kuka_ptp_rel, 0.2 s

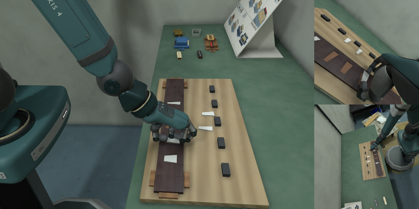R joints -4 11 144 -13 7, 460 49 21, 1 8 -100, 100 -3 1, 16, tips 17 25 107, 17 68 108, 6 45 63. Torso joints 521. Base. Camera 484 -407 470, -11 81 -58, 99 10 -5

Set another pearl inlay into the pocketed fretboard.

PTP_REL {A1 -0.13, A2 0.43, A3 0.05, A4 -0.49, A5 0.10}
GRIP(1.0)
